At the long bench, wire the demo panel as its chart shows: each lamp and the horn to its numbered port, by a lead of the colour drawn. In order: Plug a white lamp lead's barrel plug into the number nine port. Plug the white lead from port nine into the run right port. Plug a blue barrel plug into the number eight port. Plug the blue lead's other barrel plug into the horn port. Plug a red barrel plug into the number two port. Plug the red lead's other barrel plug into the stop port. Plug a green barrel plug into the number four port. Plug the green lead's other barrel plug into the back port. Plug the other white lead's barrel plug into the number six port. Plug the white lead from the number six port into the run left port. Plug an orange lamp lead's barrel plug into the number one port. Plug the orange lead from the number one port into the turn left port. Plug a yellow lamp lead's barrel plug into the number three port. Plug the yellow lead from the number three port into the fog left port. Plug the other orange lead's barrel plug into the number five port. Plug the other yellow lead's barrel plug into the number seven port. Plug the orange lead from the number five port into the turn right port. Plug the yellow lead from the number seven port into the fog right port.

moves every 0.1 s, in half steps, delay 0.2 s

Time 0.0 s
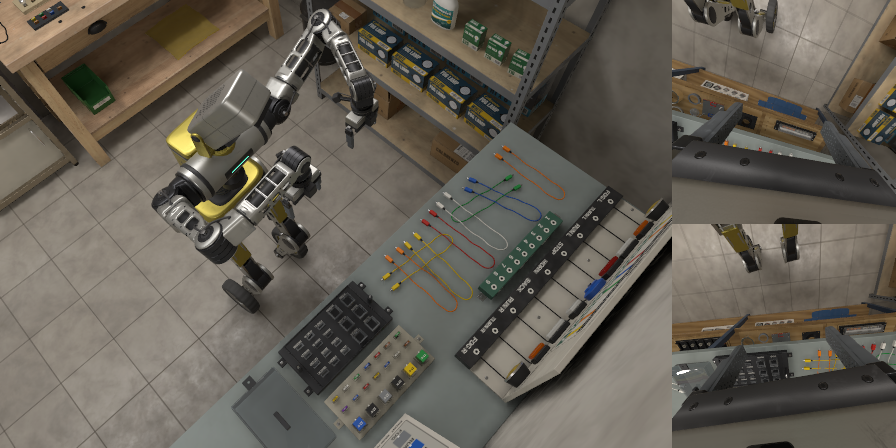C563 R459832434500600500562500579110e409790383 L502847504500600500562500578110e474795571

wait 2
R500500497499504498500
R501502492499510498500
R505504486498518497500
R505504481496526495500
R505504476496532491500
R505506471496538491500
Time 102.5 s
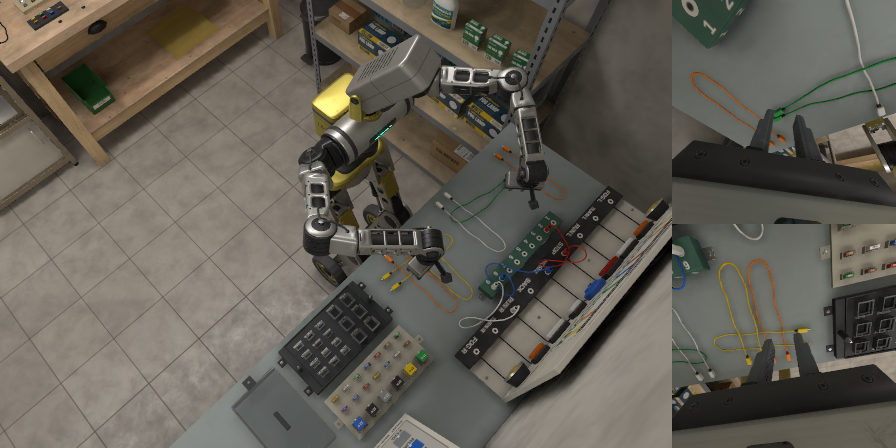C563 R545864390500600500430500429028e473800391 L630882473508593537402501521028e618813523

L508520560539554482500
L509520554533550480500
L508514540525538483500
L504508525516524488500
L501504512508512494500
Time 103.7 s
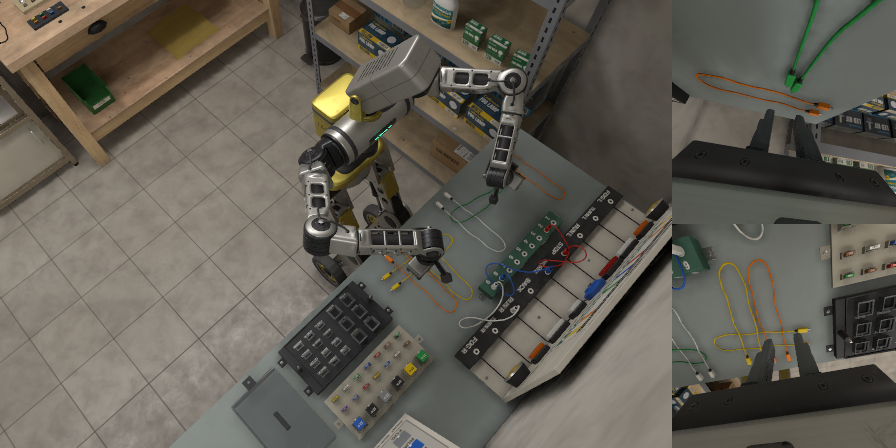C563 R545864390500600500430500429028e473800391 L633888490548571552427500568025e617813522

L500552500502502499500
L500546500
L500534500
L500524500
L500516500
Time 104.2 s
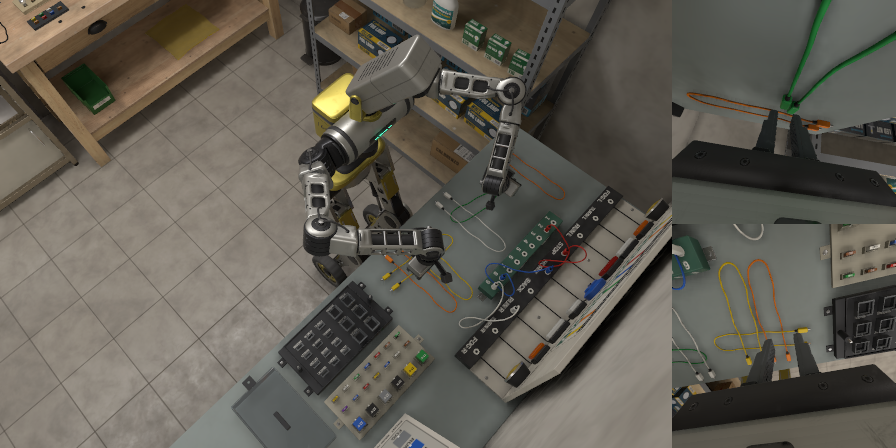C563 R545864389500600500430500429028e473800391 L633899490549570552427499569019e617818518

hold
hold
L501506502498500501481
hold
L504506502
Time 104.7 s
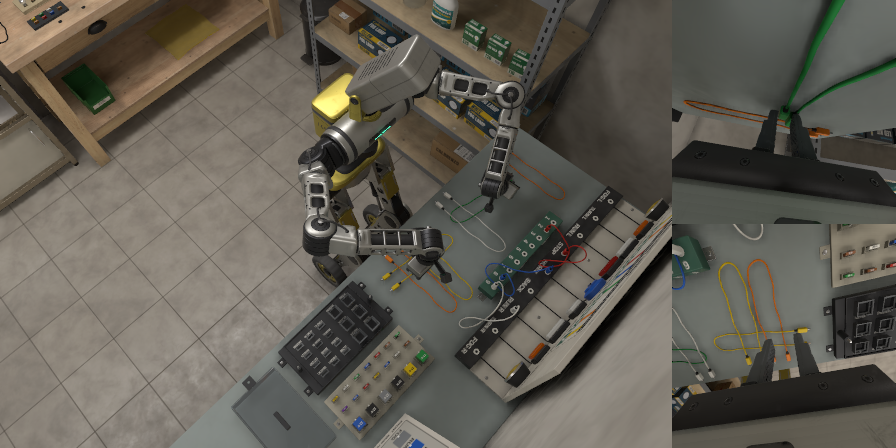C563 R544864389500600500430500429028e473800391 L632901489549570552427500569019e617820517

L504506502
hold
hold
L501488502492500506500
L500464500485498514500
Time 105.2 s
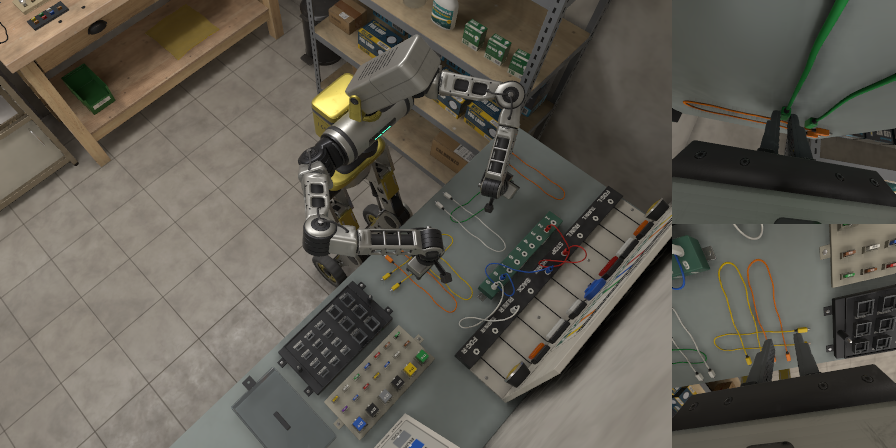C563 R544864390500600500430500429028e473800391 L632902489549570552427500568012e617821517

L490426500474490522500
L480396503465480530500
L472376506459468532500
L466366508456460531500e489454611
L462362509451456528500e481464610
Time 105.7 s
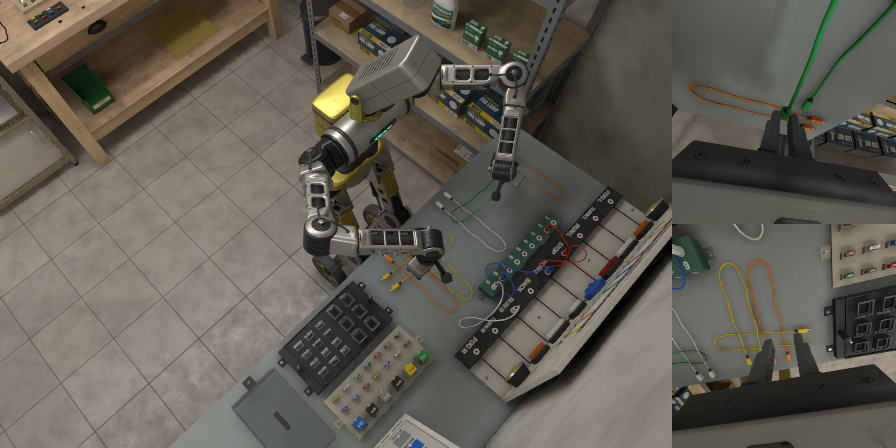C563 R545864389500600500430500429028e473800391 L630884490530587538421501561012e619809539

L460358508448454524500
L463356508450454520500
L468356507452456516500
L470354507457458510500
L472352509464460505500e475474539
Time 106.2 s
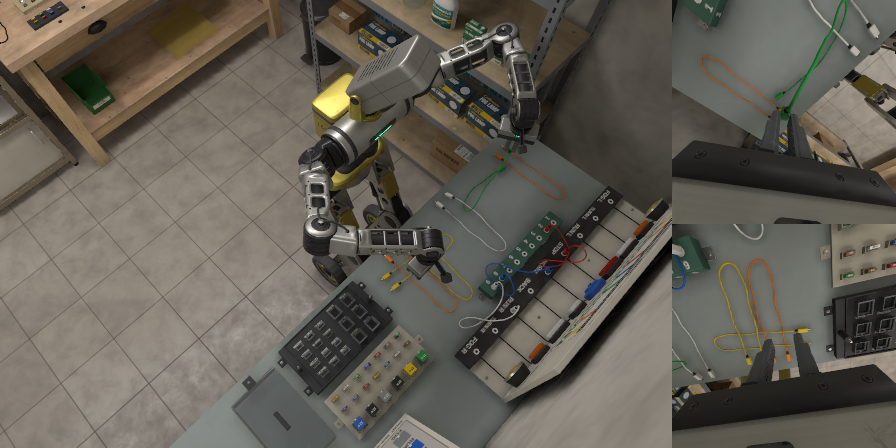C563 R545864390500600500430500429028e473800391 L621851492502600503404501528012e615804561

L472354509468462502500
L474354509470464500500
L477354510470466497500
L479356511471464495500e476450498
L477362510472466493500e472444496
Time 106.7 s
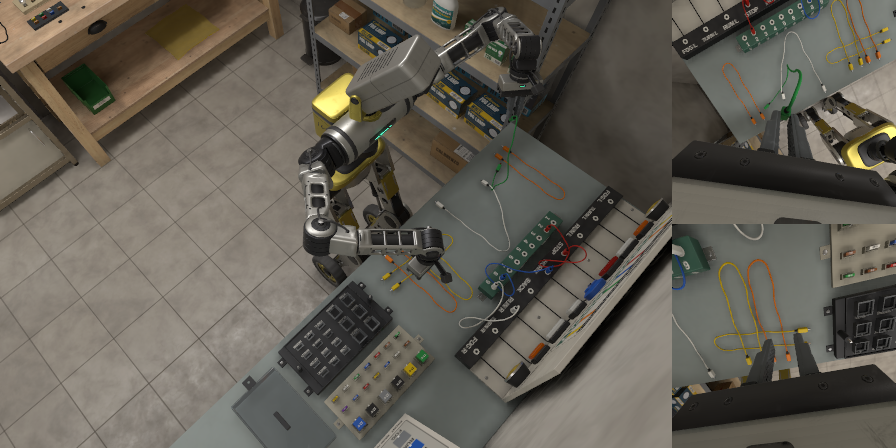C563 R545864390500600500430500429028e473800391 L613811494503595470400500491012e609798571

L479376511477468493500
L484430509486474495500
L490494507496482498500
L496562505507490502500
L499608506513496507500
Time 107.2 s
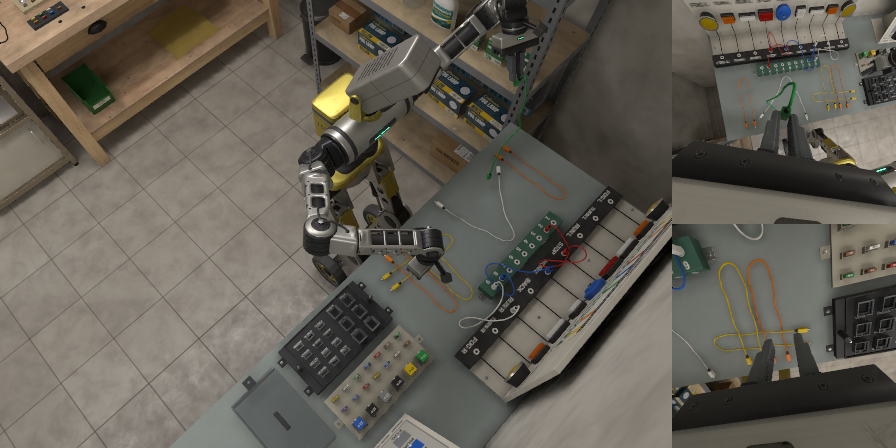C563 R544864389500600500430500429028e473800391 L607779498520586453408500461012e602787571

L503632500517494509500e515552523
L505640494517490509500e513548517
L506644488519486511500e513542510
L507646487519484511500
L509646486519482511500
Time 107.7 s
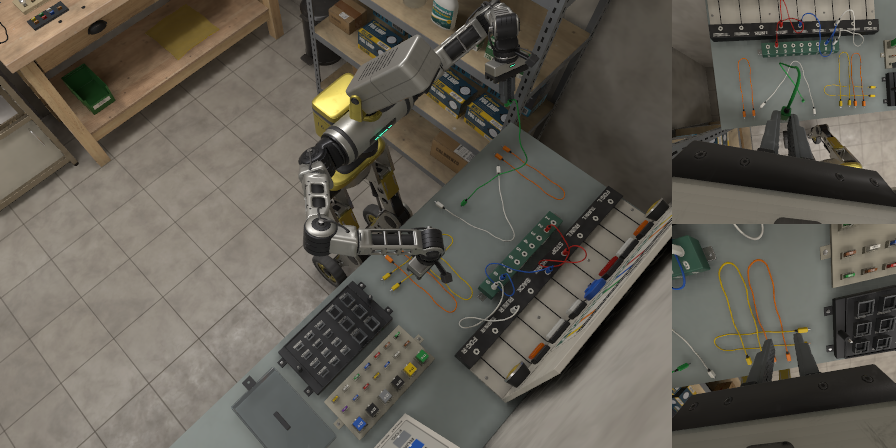C563 R545864390500600500430500429028e473800391 L608810497518592466412500453012e606799576

L509646486517480512500
L508644484517480512500e519520478
L508642481514480512500e520516470
L511634474512480509500e522510460
L512620463506482505500
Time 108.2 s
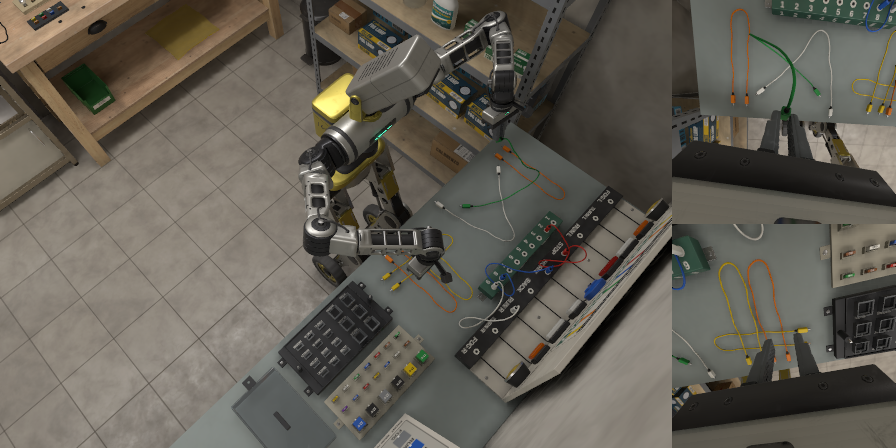C563 R545864390500600500430500429028e473800391 L610846493512598484420500439012e610806573

L519584435495486496500
L524546406483488485500
L528514383475490474500
L532494370470490467500e509478403
L534486363468492464500
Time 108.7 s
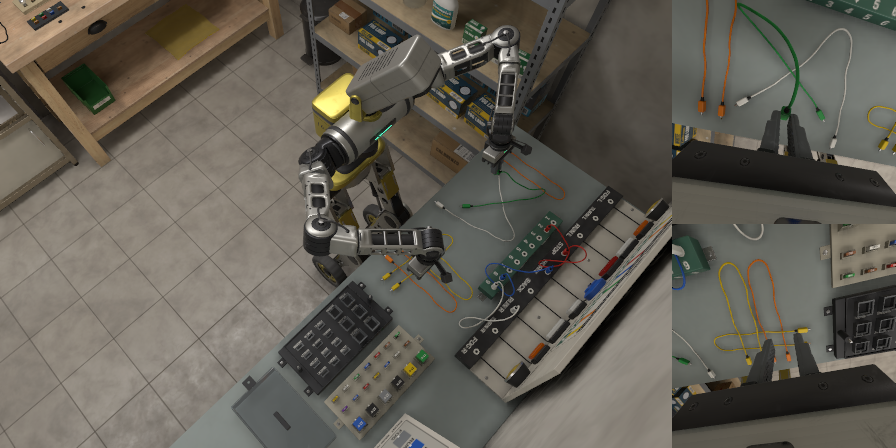C563 R545864390500600500430500429028e473800391 L615873476516597485431500427012e617806552

L535486365468492464500
L538496378469494466500
L540504394472496466500e494514419
L537510426478496474500
L529512455485498481500
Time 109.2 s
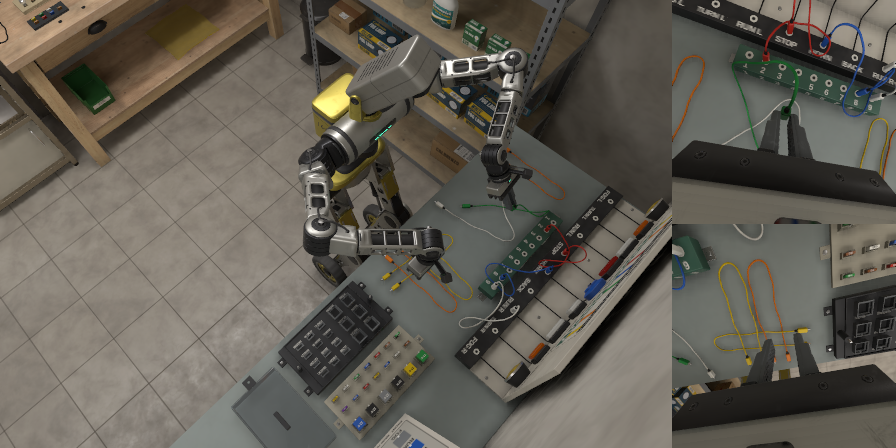C563 R545864389500600500430500429028e473800391 L624873443546581463437500422012e617806527

L517506479491500489500
hold
hold
hold
hold
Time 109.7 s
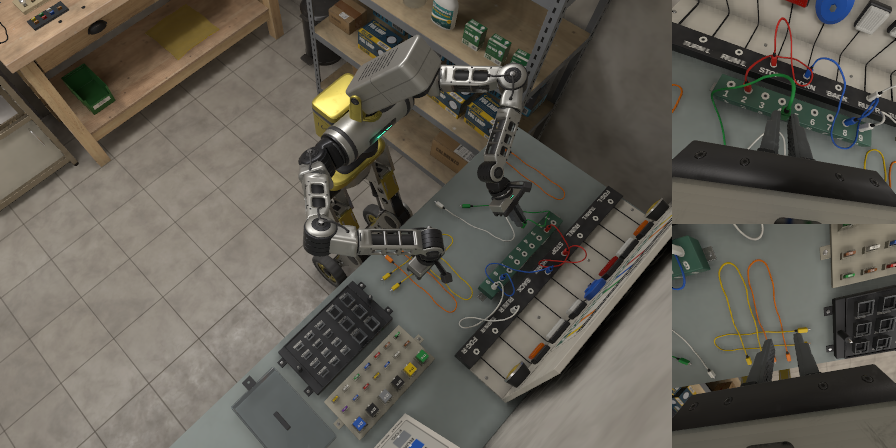C563 R545864390500600500430500429028e473800391 L628875435555571456438500422012e617809523

hold
L502498499
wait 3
L517508487
L535518473
L548530464
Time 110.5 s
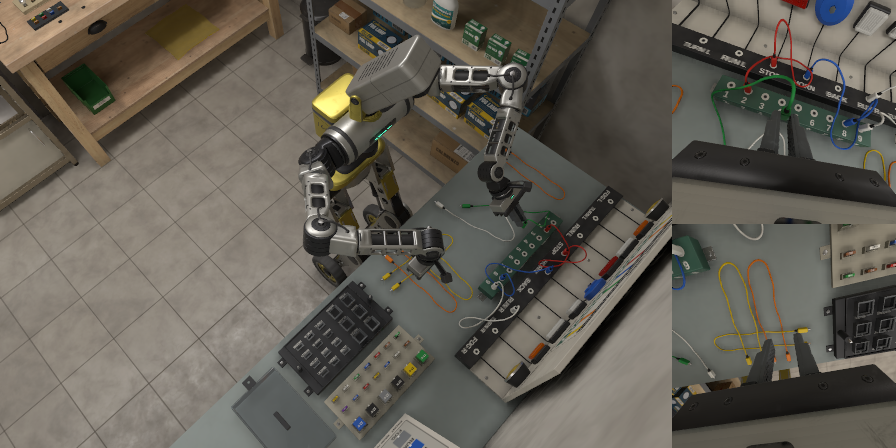C563 R545864390500600500430500429028e473800391 L629875434555571456438500422012e617809522

L549536462e494524466
L533548474e495526471
L516554488
L505546496
L500534500
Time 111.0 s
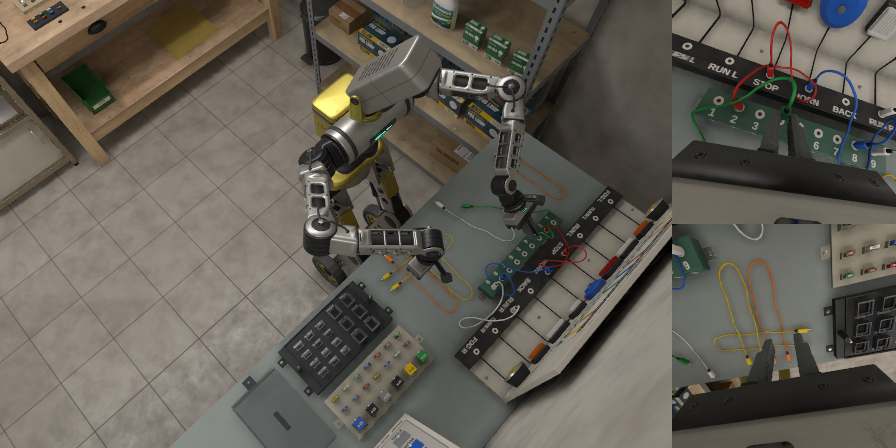C563 R545864389500600500430500429028e473800391 L639885426555571457438500422012e616817515

L498524501
L500522500
L500524500
L500536500
L500542500
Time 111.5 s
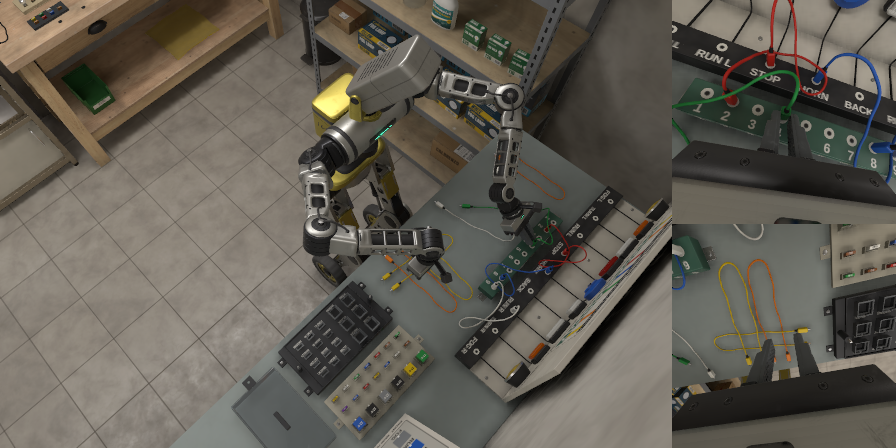C563 R544864390500600500430500429028e473800391 L640892426556571456438500422012e616820514

L500544500
L498540501
hold
hold
L498518501e498492497
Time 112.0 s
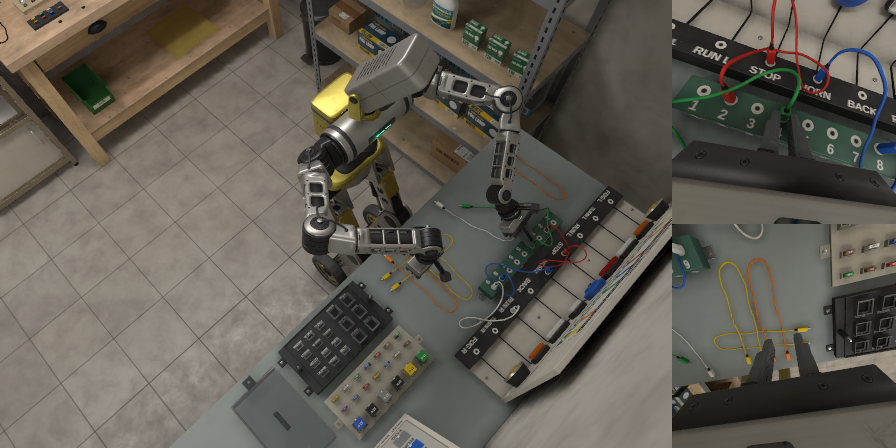C563 R544864390500600500430500429028e473800391 L640894426558568455438500421012e616823513

L498498501
L498494501
hold
hold
hold
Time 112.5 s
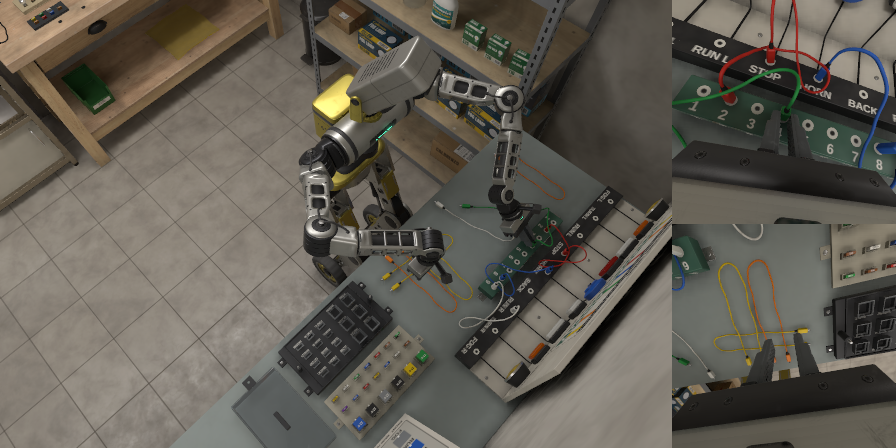C563 R545864389500600500430500429028e473800391 L640894426555571456438500422012e616821513

L497494500500500500510
hold
hold
L501500502
hold
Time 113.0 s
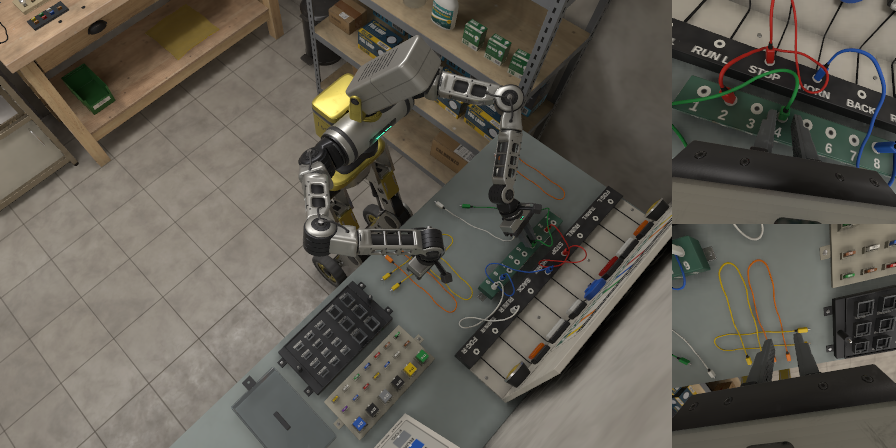C563 R544864390500600500430500429028e473800391 L639893426555571456438500422022e615821513

hold
hold
L494494505
L486482511
L470460523
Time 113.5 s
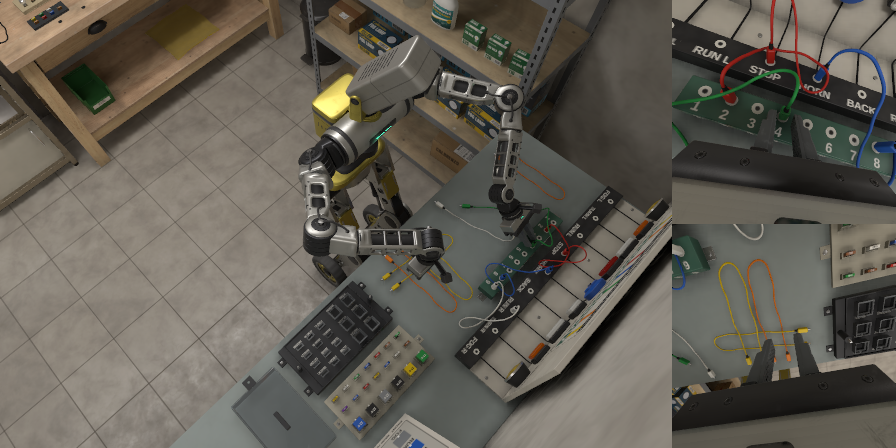C563 R545864389500600500430500429028e473800391 L639893426555571456438500422022e616820514

L456442534
L442426547502500503500e504444542
L436422551505498506506
L438432550515498519500
L442452547527500532500
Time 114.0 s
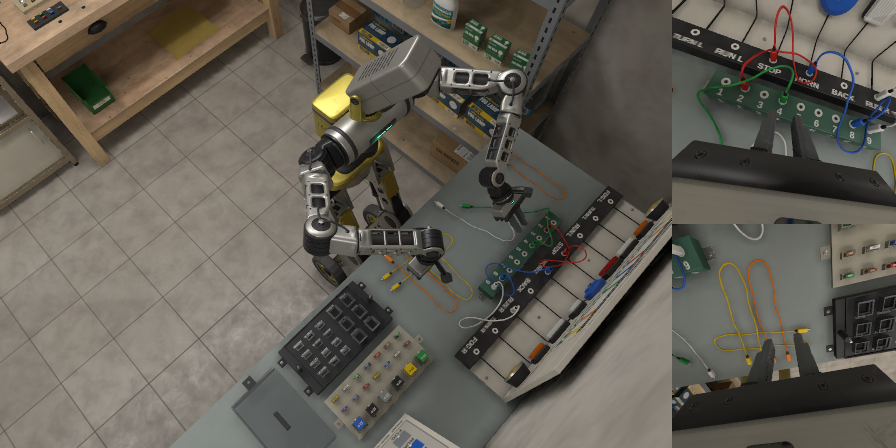C563 R545864390500600500430500429028e473800391 L626876436554573457438500422028e617809523

L449472542537498545500
L452488542543496556500
L452506542543488560500
L450522543542482561500
L450538543537474562500
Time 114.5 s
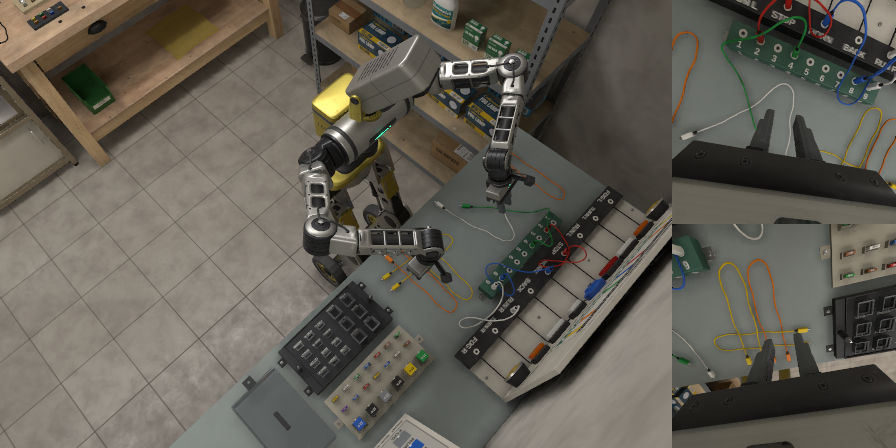C563 R544864390500600500430500429028e473800391 L614869447524595482440500420028e616803526

L451546545533470560500
L452548546529468561500e510548500
L452544542526466563500
L455540537522468561500
L460536533517472558500
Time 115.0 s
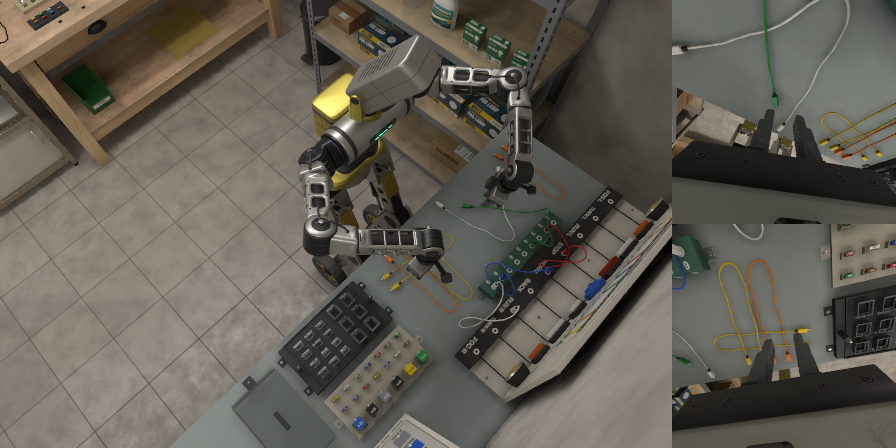C563 R545864390500600500430500429028e473800391 L599881460462591513466499406028e618816523

L469526526511478544500
L479516516507486530500
L489508506504492515500
hold
L500500500
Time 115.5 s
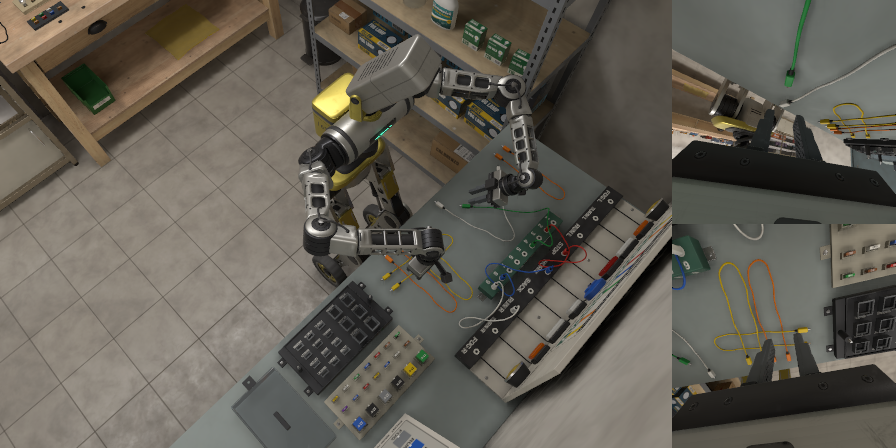C563 R545864389500600500430500429028e473800391 L592887466430571512484500401028e620827527

hold
hold
L498516501500498500500
L498532501498496501500
L497546502500494503500
L497552502501494502500
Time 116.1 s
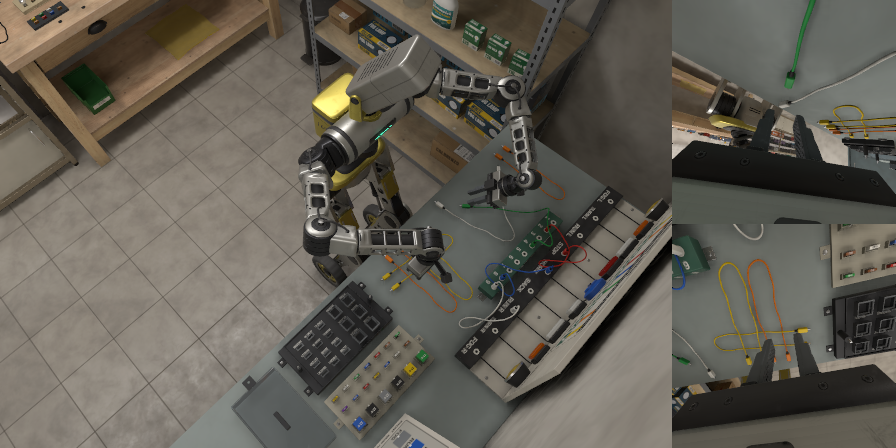C563 R545864389500600500430500429028e473800391 L592891466430570510485500401028e620829527

L497546500500496500500
L499534498
L500524500
L498518501
hold
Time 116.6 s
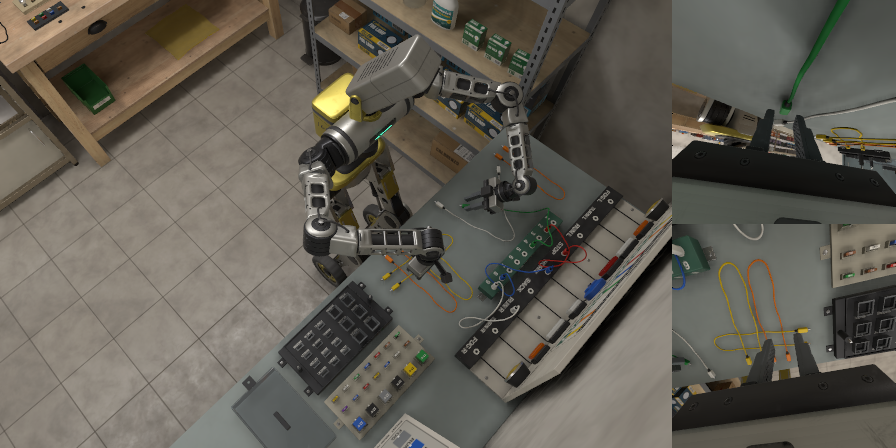C563 R545864390500600500430500429028e473800391 L592901466429570508488500401028e619834526

hold
L502500499500500500472
hold
L500500500
hold
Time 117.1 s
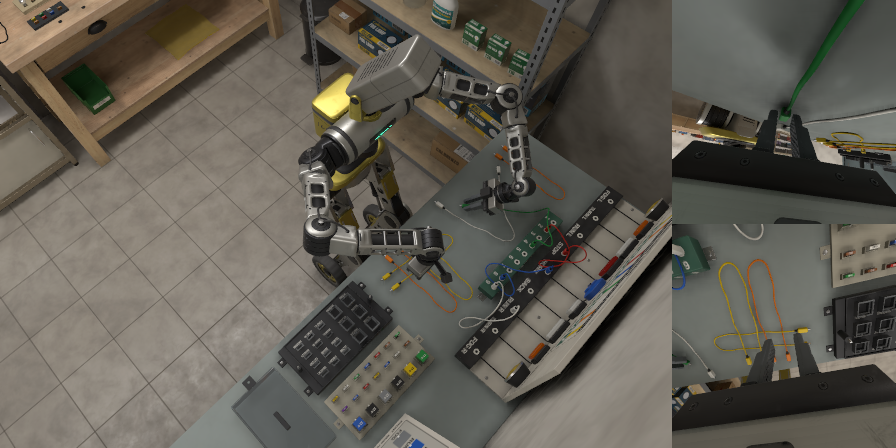C563 R545864390500600500430500429028e473800391 L592902466429570508488500401012e619835526

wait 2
L502482499500500493500
L505464496498502484500
L509446486495508471500
L511436471494516459500
L516438452490526450500
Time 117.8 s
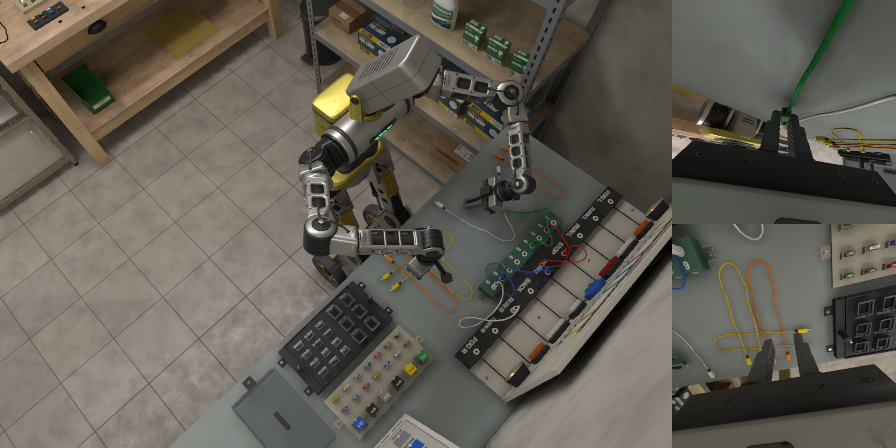C563 R545864390500600500430500429028e473800391 L592897465435575508487500401012e620828527

L521446436486534445500e481426442
L524452426482538443500
L524452423478540441500
L526452419473540445500
L529456413468538449500
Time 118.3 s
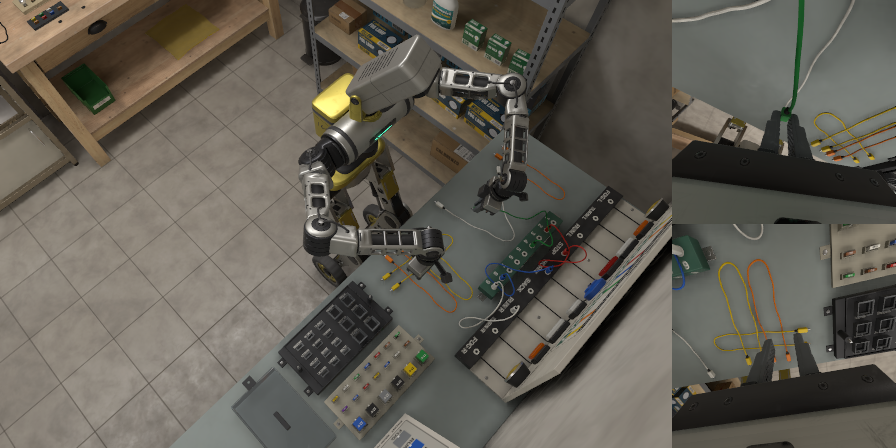C563 R545864389500600500430500429028e473800391 L597882450481598508460500409012e614810514

L540466404464538450500
L551476396461536452500
L564486386458532454500
L571496383456530458500
L570508391460524465500e491528469
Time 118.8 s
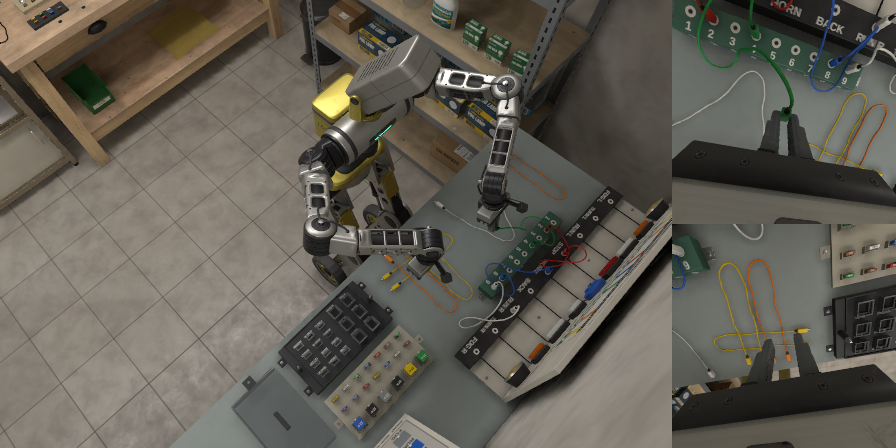C563 R545864390500600500430500429028e473800391 L606873427522595480432500426012e609804507

L563518404467516473500e489536466
L547522429477508483500e490540470
L533522457486502491500e491530479
L520512480492500496500e496514491
Le500508497
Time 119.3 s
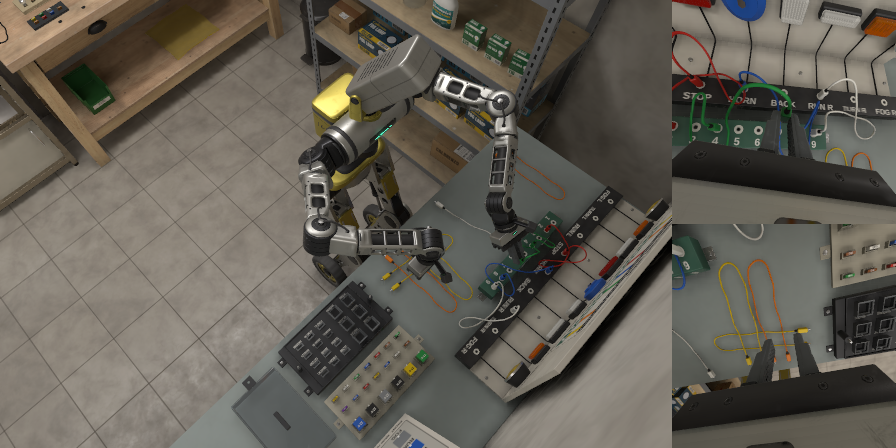C563 R545864389500600500430500429028e473800391 L623875399541574446420500440012e606813497

hold
hold
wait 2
L500502500
hold
hold
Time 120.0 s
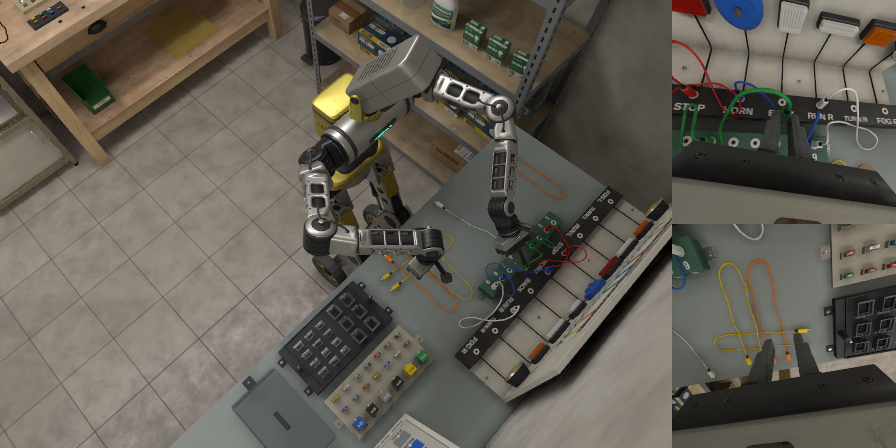C563 R545864390500600500430500429028e473800391 L625876398541572444420500440012e606814497

hold
L512508483
L526518465499500498500
L535530453
L535538450
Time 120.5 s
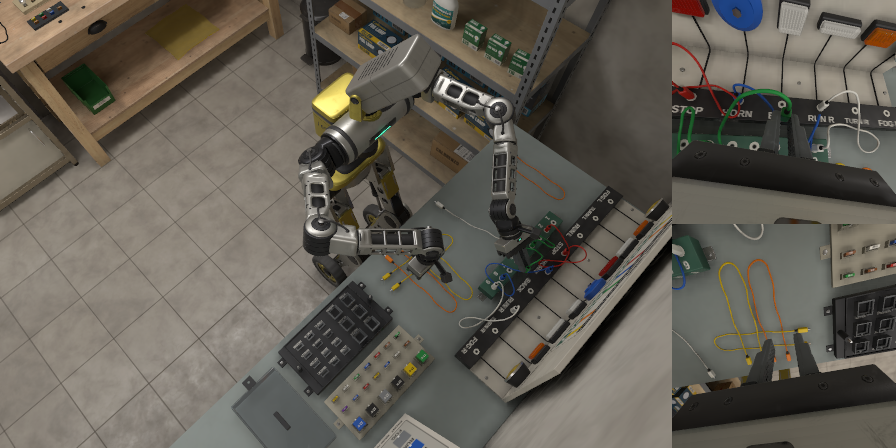C563 R545864390500600500430500429028e473800391 L627878395541572444420500440012e605815495

L526548465
L512552483
L505544496
L502534499
L500526500
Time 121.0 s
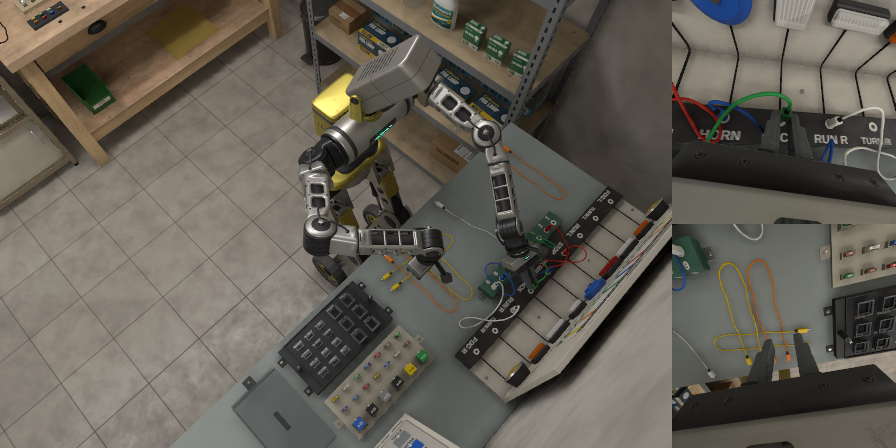C563 R545864389500600500430500429028e473800391 L633890387542571444420500440012e596830485

L500522500
L498528501
L498538501
L498544501
L498546501
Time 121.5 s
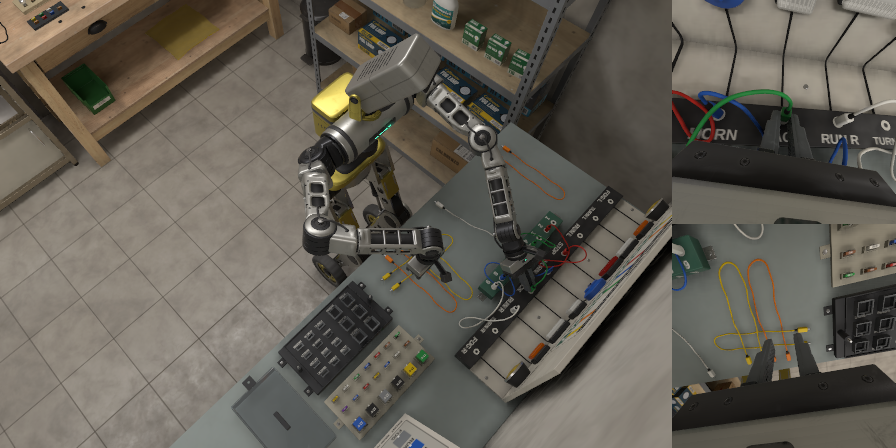C563 R544864390500600500430500429028e473800391 L633894387543570443420500440012e595833484

L498544501
hold
hold
L498520501
L498500501
